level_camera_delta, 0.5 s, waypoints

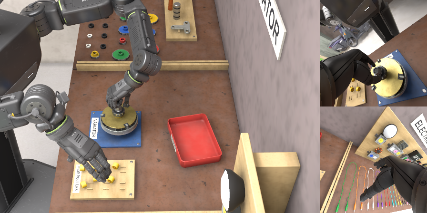R -156 893 713, 0 100 0, 92 0 -39, 81, tips 13 -10 103, 18 89 104, 3 90 105, -11 90 102, -24 88 86. L -124 1117 1146, 1 100 0, 98 -1 21, 17, tips 13 -19 104, 13 -60 105, 5 -37 62, -8 -34 55, -18 -33 50. Base. Camera 1235, 1 70 71, 100 -1 0

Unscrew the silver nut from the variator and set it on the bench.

R500500500500500500500 L500501500500500500493t500495500i500504500m500500500l500500500 B500500500
